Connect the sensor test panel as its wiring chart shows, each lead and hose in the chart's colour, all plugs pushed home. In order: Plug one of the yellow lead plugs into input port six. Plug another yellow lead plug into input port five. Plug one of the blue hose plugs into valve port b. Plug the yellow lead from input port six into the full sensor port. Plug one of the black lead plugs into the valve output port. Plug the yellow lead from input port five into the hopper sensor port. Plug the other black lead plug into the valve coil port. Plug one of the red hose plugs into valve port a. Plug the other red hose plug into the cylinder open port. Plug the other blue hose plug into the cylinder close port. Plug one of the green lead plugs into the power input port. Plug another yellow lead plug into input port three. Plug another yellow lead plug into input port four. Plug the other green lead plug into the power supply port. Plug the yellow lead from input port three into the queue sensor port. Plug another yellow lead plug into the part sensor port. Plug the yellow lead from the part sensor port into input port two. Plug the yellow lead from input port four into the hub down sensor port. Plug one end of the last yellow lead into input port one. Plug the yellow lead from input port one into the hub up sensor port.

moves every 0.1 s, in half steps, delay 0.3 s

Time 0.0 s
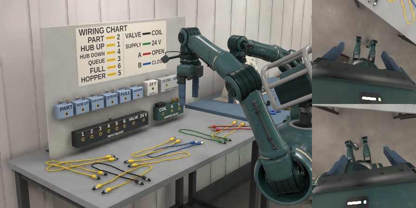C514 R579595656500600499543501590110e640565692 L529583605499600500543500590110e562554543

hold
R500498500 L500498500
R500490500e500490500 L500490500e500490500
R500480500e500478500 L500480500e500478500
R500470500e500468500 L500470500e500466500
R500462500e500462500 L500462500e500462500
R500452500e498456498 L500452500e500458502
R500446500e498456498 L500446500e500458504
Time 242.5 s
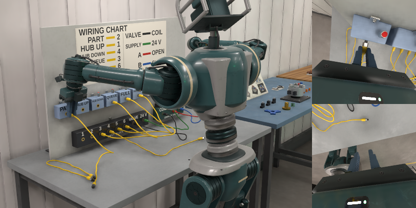C514 R557604741519597483567500574028e620561755 L408620687481597517567500574012e434556605

hold
L493500505
L491500507
hold
hold
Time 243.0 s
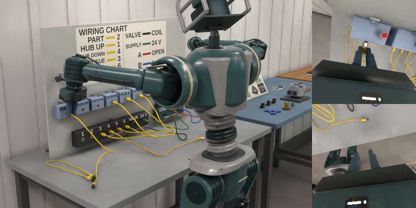C514 R557605741519597483567500574028e620561755 L408620687481597517567500574012e434556605

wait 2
L491500507
L489500511
L486500512
hold
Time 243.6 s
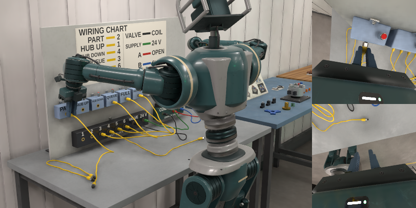C514 R557604741519597483567500574028e620561755 L408620687481597517567500574012e434556606

L487502510
hold
hold
hold
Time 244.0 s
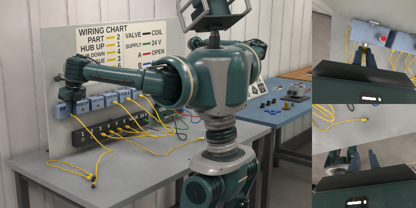C514 R557604741519597483567500574028e620561755 L407620688481597517567500575012e434556607

hold
hold
L491500507
hold
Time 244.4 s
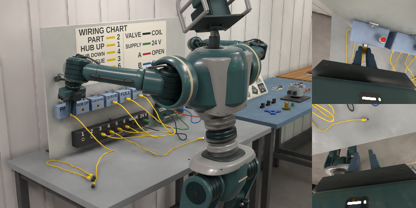C514 R557604741519597483567500574028e620561755 L407620688481597517567500574012e434556607

L498500502
L502500498
L504500497
hold
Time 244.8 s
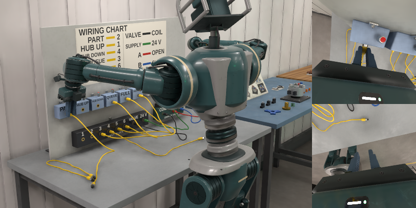C514 R557604741519597483567500574028e620561755 L407620688481597517567500574012e434556607

hold
hold
L504500497498500500511
hold
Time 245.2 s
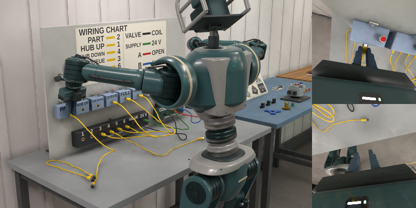C514 R557605741519597483567500574028e620561755 L407620688480596518567500574012e434556606

hold
hold
L502496498
L514478486500498500500
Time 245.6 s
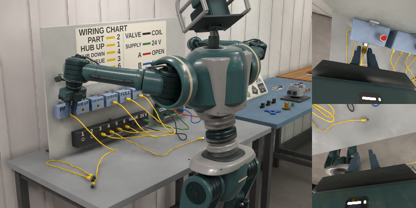C514 R557605741519597483567500574028e620561755 L407620688480596517567500574023e434556605

L528458469500490500504
L542456439500464500500
L551470411500434500500
L548494401500418498500e510484437
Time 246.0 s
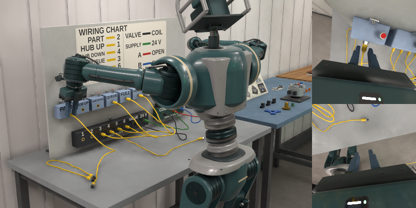C514 R557605741519597483567500574028e620561755 L409617686480596517566500575023e434554602

L539514406500412498500
L535530410498408498500
L535538412498408500500
L537548412498410500500
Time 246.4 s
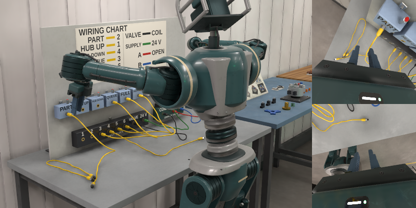C514 R557605741519597483567500574028e620561755 L419612668474596507524499597027e435551588

L537556414498410500500e504522464
L537564414500410498500e507522461
L536572416500410500500
L538582416500410500500
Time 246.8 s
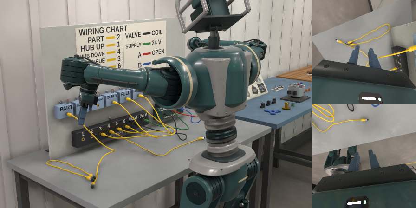C514 R557605741519597483567500574028e620561755 L426621650476596490460499592027e436555580

L538588418498412500500
L533596429500422500500
L527600447500438500500
L516590468500464500500
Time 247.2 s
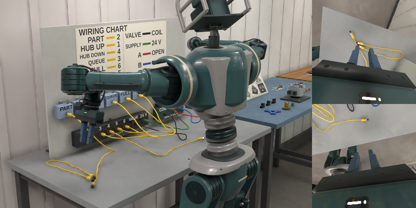C514 R557605741519597483567500574028e620561755 L435640629489597476409500541027e438562572

L505566489
L500534500
L500510502500500500500
hold
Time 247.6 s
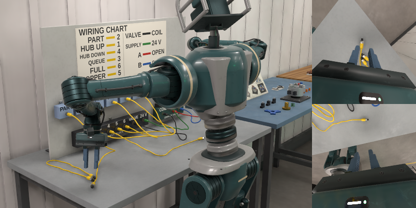C514 R557605741519597483567500574028e620561755 L438657622497597474401500513027e439568570

L500500500
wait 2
L504518502500488500500
L508536503500478500500
L506546503500484500500
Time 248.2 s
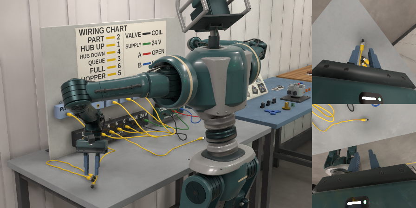C514 R557605741519597483567500574028e620561755 L438659622496597474401500513027e438569571

L504542502500494500500
L502534500
L500524500
L500512500
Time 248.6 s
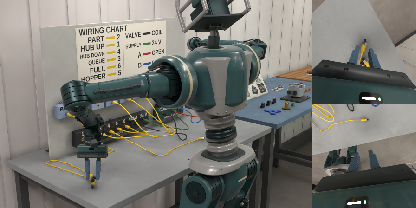C514 R557605741519597483567500574028e620561755 L439667623499597474400500503027e437572575

L500504500
L500502500500500500473
hold
hold
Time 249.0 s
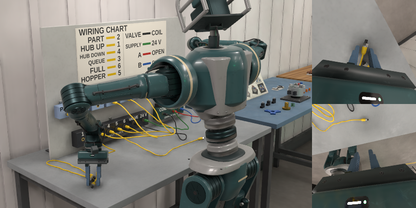C514 R557605741519597483567500574028e620561755 L439670623499596474400500502027e437573576

hold
hold
hold
L502472500500502500500
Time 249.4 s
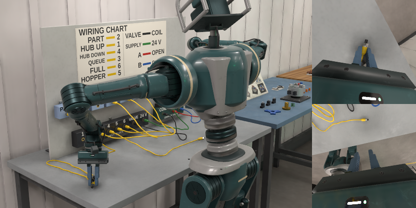C514 R557605741519597483567500574028e620561755 L439670623499596474400500502012e437573576

L508440503500510500500
L532416520500536500500
L558416533500564498500
L573426543500584500500
L577442546500590500500
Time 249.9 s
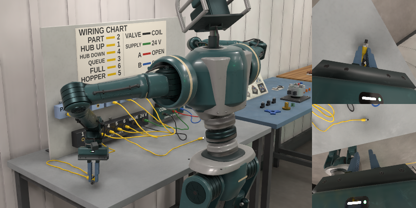C514 R557605741519597483567500574028e620561755 L440663623498597474400500508012e438570573

Re498500500 L576450551500592500500e480478568
L570450557500592498500e483470578
L554446571500592498500
L534442589500590498500
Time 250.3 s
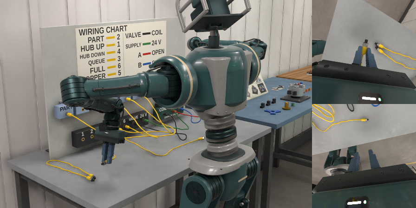C514 R557605741519597483567500574028e620561755 L456648632483597480422499563012e435566582

L505440605500586498500
L482440621500582496500
L469444627500578496500
L464452629500578498500e506468549
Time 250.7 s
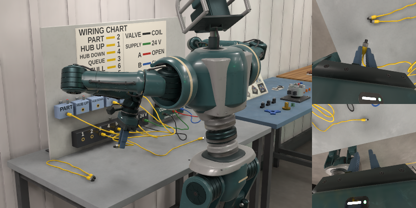C514 R557604741519597483567500574028e620561755 L466636648475597495478500598012e433558599

L458472628500576498500e507486555
L451500623500568498500e505504555
L445546604500552498500e504532555
L444582584502534500500e504548553
